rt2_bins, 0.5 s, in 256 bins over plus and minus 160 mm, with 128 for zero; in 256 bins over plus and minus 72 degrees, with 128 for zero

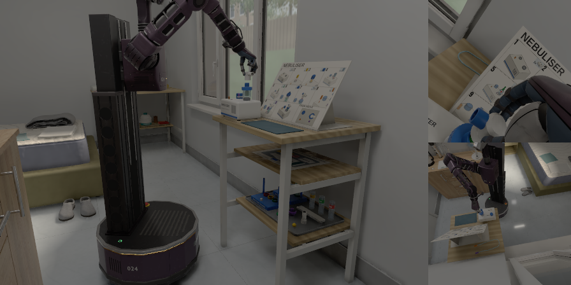R 507 84 999, 1 0 -100, 90 43 1, 22, tips 13 21 105, 20 56 105, 6 56 105, -8 35 47, -18 35 43. Base. Camera 483 -1352 1024, -9 96 -25, 100 9 -1

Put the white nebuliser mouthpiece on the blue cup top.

0 127 127 114 129 127 126 232 128 128 128 128 128 128 128 128 128 128 128 128 128 128 128 128 128 128
